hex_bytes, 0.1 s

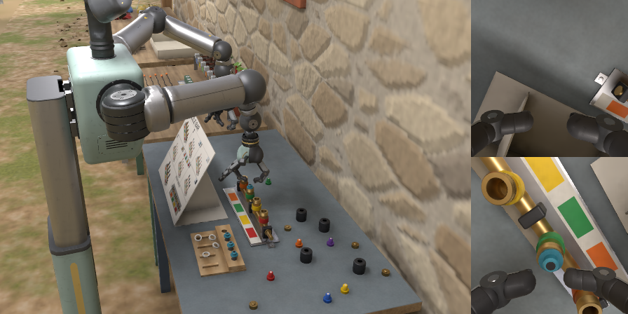R 51 898 1576, 1 100 -4, -97 2 25, 21, tips 0 -20 129, 23 103 129, 0 19 130, -23 103 129. L -42 803 1843, 1 100 0, 64 -1 -77, 25, tips 0 23 129, 23 -98 134, 0 -20 130, -23 -98 134. Base. Camera 1006, 0 45 89, 100 0 0

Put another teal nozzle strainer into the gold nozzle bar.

8BC7927A8800800800D548008008008008008008008008008008008007C089E7D6800800800CDA800800800800800800800800800800800800800800800
